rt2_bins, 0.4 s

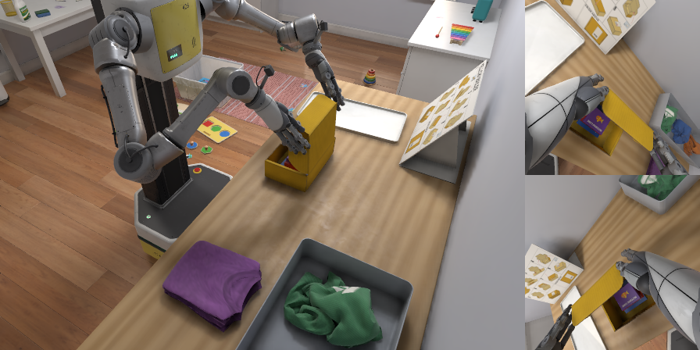R 617 -74 1019, 20 91 -36, 62 -40 -67, 40, tips 30 104 101, 29 155 105, 4 166 110, -19 156 105. L 619 69 1019, 18 -92 -36, -63 -38 68, 39, tips 30 -105 101, 29 -155 105, 4 -166 110, -19 -156 105. Base. Camera 993 -929 1633, -37 63 -68, 86 50 0

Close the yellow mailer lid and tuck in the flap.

0 131 148 125 127 129 103 158 128 128 128 128 128 128 128 128 128 128 127 129 131 108 126 129 128 154 158 128 128 128 128 128 128 128 128 128 128 128 128 128 128 128
